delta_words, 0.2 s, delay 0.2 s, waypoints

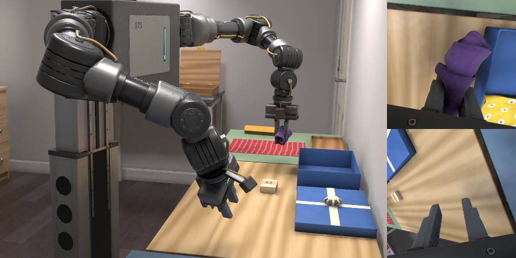R 86 403 1118, 30 77 57, -36 64 -68, 30. L 316 408 1833, 0 100 0, 94 0 -34, 17. Base. Camera 523, 0 20 98, 100 -1 0

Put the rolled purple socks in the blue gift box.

R right 0 tipaway 0 L right 27 up 13 near 9 ccw 6 close 8 B500500500
